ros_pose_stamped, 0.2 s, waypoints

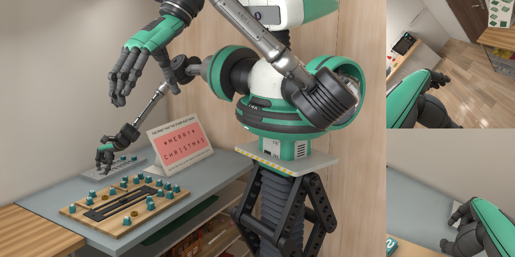R 371 -609 90, 22 -10 -97, 25 -95 16, 16, tips 15 25 124, 15 69 125, 6 43 74, -10 41 67, -22 39 60. L 562 248 575, 0 0 -100, -100 0 0, 96, tips 15 12 123, 21 -106 124, 4 -106 125, -13 -107 122, -28 -104 102. Base. Camera 875 902 728, -51 -81 -29, -84 54 -3
right_pose: {position: {x: 0.3710, y: -0.6086, z: 0.0901}, orientation: {x: 0.983, y: 0.135, z: 0.102, w: 0.066}}
right_gripper: {position: 0.0162}
right_thumb: {thumb_x: 0.0153, thumb_y: 0.0247, thumb_z: 0.1240}
right_index: {index_x: 0.0150, index_y: 0.0690, index_z: 0.1254}
right_middle: {middle_x: 0.0063, middle_y: 0.0429, middle_z: 0.0736}
right_ring: {ring_x: -0.0101, ring_y: 0.0405, ring_z: 0.0665}
right_little: {little_x: -0.0215, little_y: 0.0388, little_z: 0.0596}
left_pose: {position: {x: 0.5619, y: 0.2479, z: 0.5747}, orientation: {x: 0.707, y: -0.707, z: 0.000, w: 0.002}}
left_gripper: {position: 0.0960}
left_thumb: {thumb_x: 0.0151, thumb_y: 0.0120, thumb_z: 0.1231}
left_index: {index_x: 0.0211, index_y: -0.1057, index_z: 0.1242}
left_middle: {middle_x: 0.0040, middle_y: -0.1062, middle_z: 0.1253}
left_ring: {ring_x: -0.0125, ring_y: -0.1069, ring_z: 0.1215}
left_little: {little_x: -0.0281, little_y: -0.1044, little_z: 0.1022}
base: {forward: 0.0000, left: 0.0000, turn_left: 0.000}

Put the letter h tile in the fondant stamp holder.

right_pose: {position: {x: 0.3478, y: -0.6110, z: 0.0856}, orientation: {x: 0.994, y: -0.050, z: 0.087, w: 0.046}}
right_gripper: {position: 0.0169}
right_thumb: {thumb_x: 0.0155, thumb_y: 0.0243, thumb_z: 0.1240}
right_index: {index_x: 0.0148, index_y: 0.0688, index_z: 0.1254}
right_middle: {middle_x: 0.0061, middle_y: 0.0431, middle_z: 0.0739}
right_ring: {ring_x: -0.0101, ring_y: 0.0406, ring_z: 0.0666}
right_little: {little_x: -0.0208, little_y: 0.0388, little_z: 0.0590}
left_pose: {position: {x: 0.5613, y: 0.2480, z: 0.5746}, orientation: {x: 0.707, y: -0.707, z: 0.000, w: 0.000}}
base: {forward: -0.0001, left: -0.0001, turn_left: 0.001}
